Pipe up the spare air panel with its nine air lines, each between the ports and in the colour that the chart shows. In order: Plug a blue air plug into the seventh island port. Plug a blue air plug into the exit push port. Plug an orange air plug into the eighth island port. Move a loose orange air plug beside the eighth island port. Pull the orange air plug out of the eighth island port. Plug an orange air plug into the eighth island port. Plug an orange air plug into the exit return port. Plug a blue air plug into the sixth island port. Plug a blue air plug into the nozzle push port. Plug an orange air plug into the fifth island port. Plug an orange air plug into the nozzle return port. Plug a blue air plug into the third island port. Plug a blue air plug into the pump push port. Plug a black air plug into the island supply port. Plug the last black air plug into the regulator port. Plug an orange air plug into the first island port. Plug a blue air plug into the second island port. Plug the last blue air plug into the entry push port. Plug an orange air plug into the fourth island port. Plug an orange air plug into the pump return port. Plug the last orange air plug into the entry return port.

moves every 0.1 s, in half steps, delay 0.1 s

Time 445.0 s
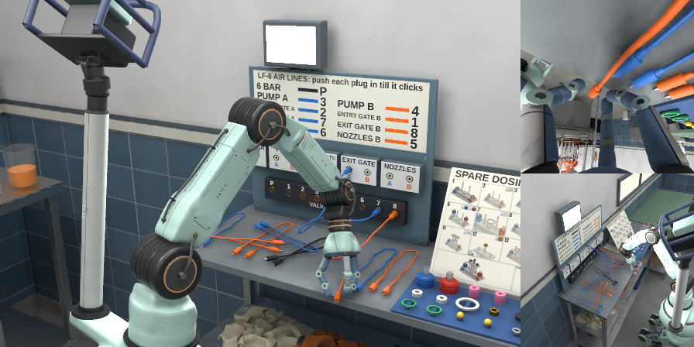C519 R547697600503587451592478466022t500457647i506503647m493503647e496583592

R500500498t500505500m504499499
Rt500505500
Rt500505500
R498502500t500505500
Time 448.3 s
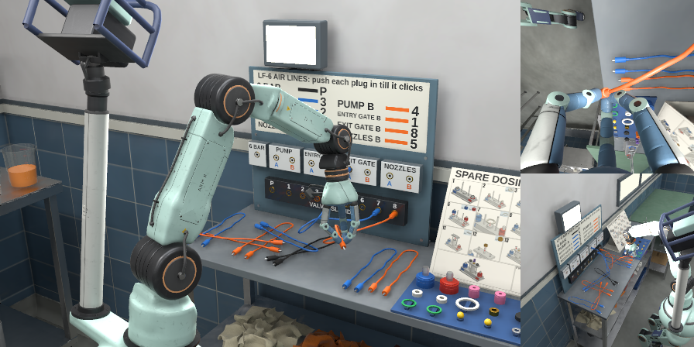C519 R549663614511598483586499551002t500483643i504504647m496502647e478566578

R508472559518428500500t500529481
R508474559516428498500t500522485i460479452m541483453
R508476559516428494500
R508478557515430490500t500491507i500503501m502506502
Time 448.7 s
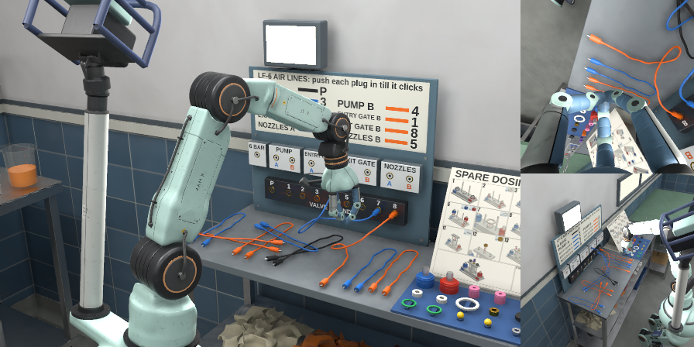C519 R550657628515599503548490587000t500489640i503499646m495496645e477565577

R504486536509456493500t500492507
Rt500494506m502506501
R500500500500498498500t500501502
Rt500505500
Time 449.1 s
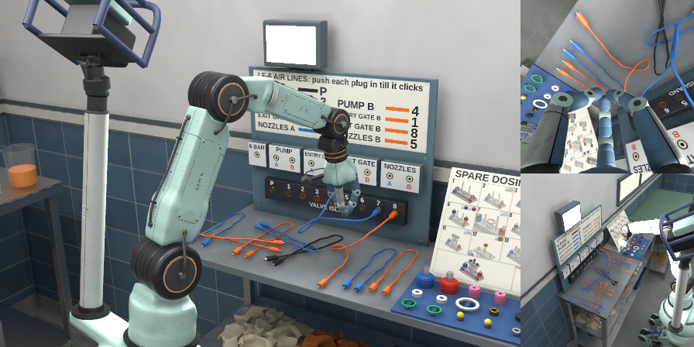C519 R551654635518598512523484596004t500482647i506503648m494500648e476565577

R500500500500500500500t500506500
Rt500505500
R500500500t500501500i499499497m499504499
Rt500482499
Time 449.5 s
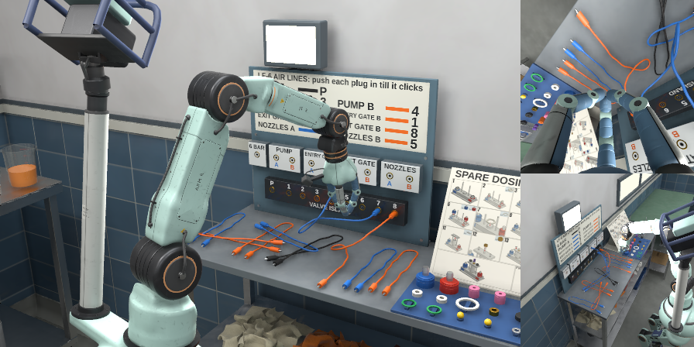C519 R551654635518598512522484596001t500488647i506504648m494501648e476565577

hold
Rt500483500i499500499
hold
hold
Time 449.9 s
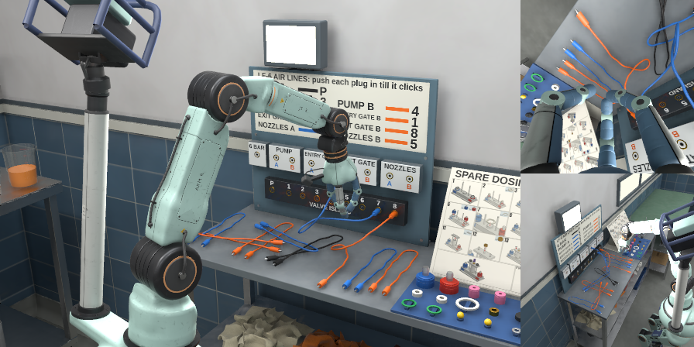C519 R551654635518598512523484596015t500470646i506503646m492504647e476565577

hold
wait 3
R491510491
R482522482500502500500
R475534474497518506500
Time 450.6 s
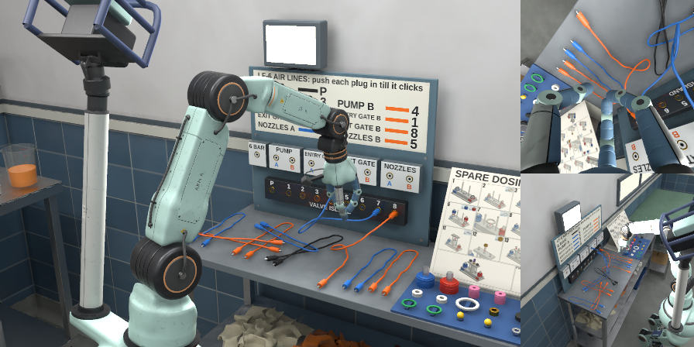C519 R550656633518598512523484596016t500468647i506503646m492504647e475564576

R475542472493538513500
R480542478490554517500
R486536481486566518500
R488532481482572516500
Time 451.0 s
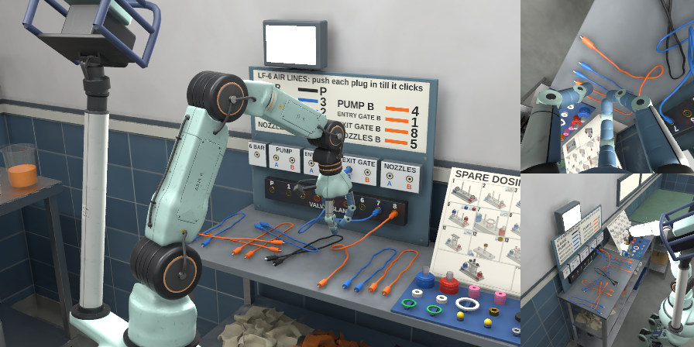C519 R545664628510599502553493585016t500468647i506503646m492504647e478567579

R490528481479572514500
R490528483477574510500
R490528483475574509500
R488530485472572505500
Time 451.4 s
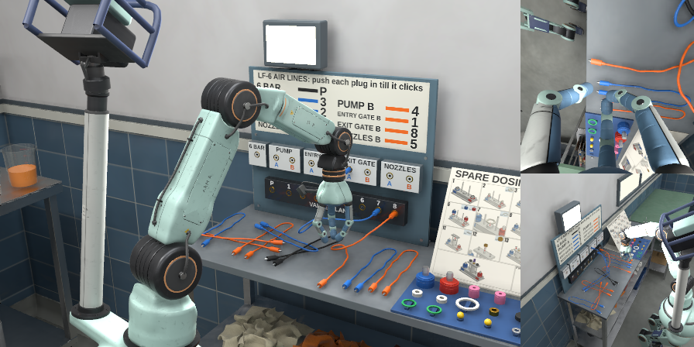C519 R542670623497599484589510545016t500468647i506503646m492504647e485572585

R488530483468572501500
R488530483466570497500
R488532485465568494500
R488536485463568490500
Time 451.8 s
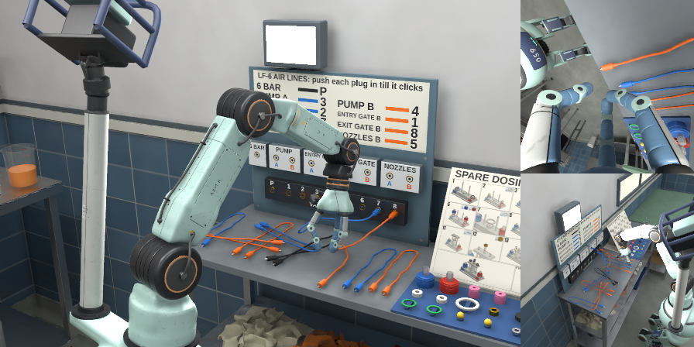C519 R539676619483593466598515490016t500468647i506503646m492504647e493580592

R489540487463564488500
R491548489467554489500
R495556492471540491500
R498548498483522494500
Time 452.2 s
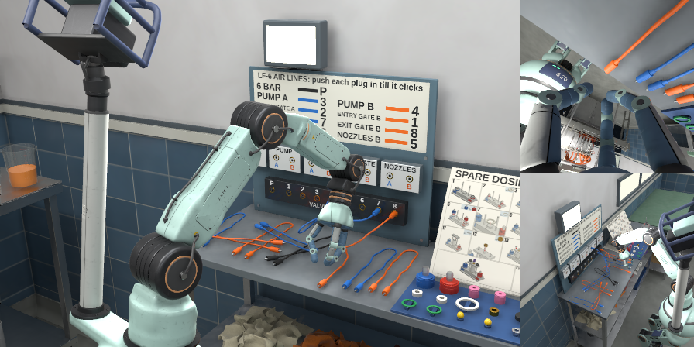C519 R537686616472583453585499447016t500468647i506503646m492504647e500591599

R498534500
R500518500
hold
R500500500
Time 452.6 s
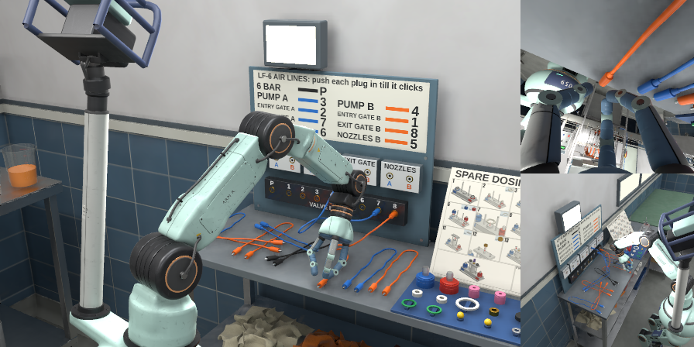C519 R537692616470582450581495442016t500468647i506503646m492504647e501594600

hold
R500502500500502500500
R502514500500504500500
R502526500500506500500
